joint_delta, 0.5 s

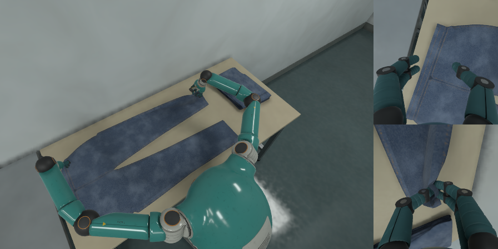R joints 89 86 -49 86 83 -80 32, 623 -438 105, 35 -5 -94, 92 -15 35, 0, tips 0 -9 145, 12 5 147, -12 5 147. L joints 104 76 -60 56 -95 81 -78, 689 482 132, 34 4 -94, 12 -99 0, 65, tips 0 42 145, 12 -40 147, -12 -41 147. Torso joints 365. Base. Camera -34 307 1195, 39 -40 -83, -69 -73 3

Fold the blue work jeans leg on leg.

R529445496424486492428500t500530481i500476486m500476486 L499501500501501500500501t500500500i500500500m500500500 B505537459
